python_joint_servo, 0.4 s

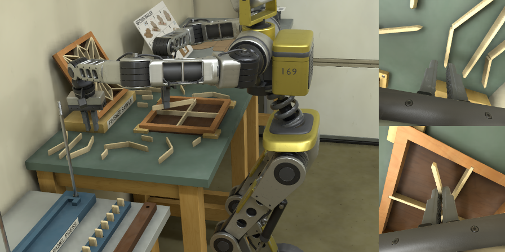R joints 79 17 -82 107 -100 97 50, 369 -1 62, 3 2 -100, 62 -79 0, 5. L joints 99 34 -109 71 -74 76 -49, 552 211 63, 0 -10 -100, 99 14 -1, 16. Torso joints 373. Base. Camera -248 1648 815, 28 -86 -43, -96 -28 -6
right.servo_j([1.379, 0.296, -1.426, 1.864, -1.748, 1.688, 0.877])
right.gripper.move(0.005)
left.servo_j([1.725, 0.596, -1.904, 1.231, -1.284, 1.326, -0.853])
left.gripper.move(0.016)
torso.move(0.373)
base.move(0.000, 0.000, 0.000)

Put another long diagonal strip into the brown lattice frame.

right.servo_j([1.382, 0.159, -1.452, 1.701, -1.777, 1.648, 0.742])
right.gripper.move(0.000)
left.servo_j([1.616, 0.400, -1.851, 0.728, -1.243, 1.397, -1.279])
